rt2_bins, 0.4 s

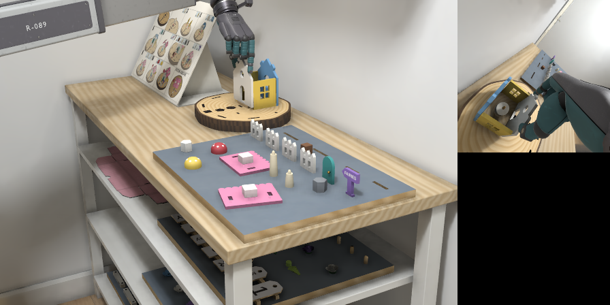R 766 40 138, -1 -1 -100, -2 -100 1, 38, tips 15 7 122, 15 87 123, 7 33 70, -8 29 64, -17 31 56. Base. Camera 16 -1348 505, 42 83 -36, 89 -46 -3

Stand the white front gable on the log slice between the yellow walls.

0 128 128 121 128 128 128 193 128 128 128 128 128 128 128 128 128 128 128 128 128 128 128 128 128 128
